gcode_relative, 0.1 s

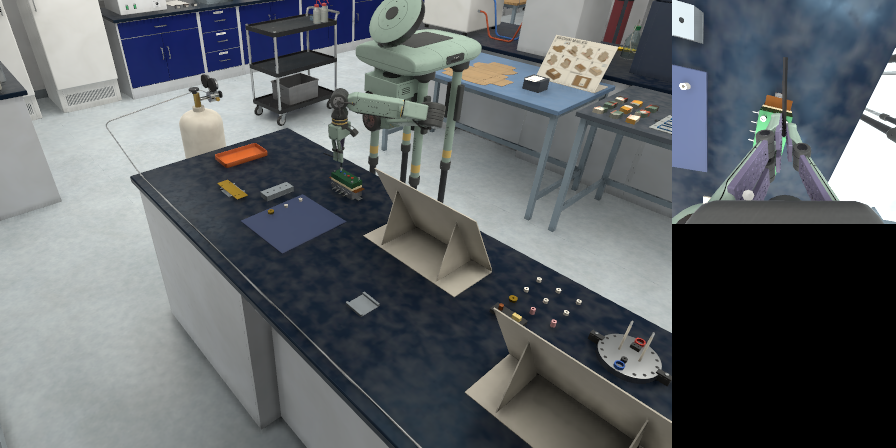R 537 92 133, 0 0 -100, -98 -22 0, 4. Base. Camera 1719 1460 1027, -54 -63 -56, -76 65 0

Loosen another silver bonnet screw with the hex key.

G91 G1 X-1.1 Y1.3 Z0.8 A0.3 B0.4 C-12.4 S0.0
